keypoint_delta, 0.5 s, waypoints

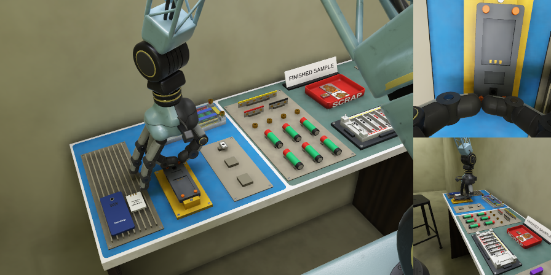R -111 631 711, 0 100 1, -92 1 -40, 0, tips 0 -14 158, 30 94 177, 0 9 160, -30 101 174. Base. Camera 670, -4 62 78, 100 7 0

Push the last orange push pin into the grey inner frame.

R501509500498500500498500500t500517489i500501500m500475483r500494502 B500500500
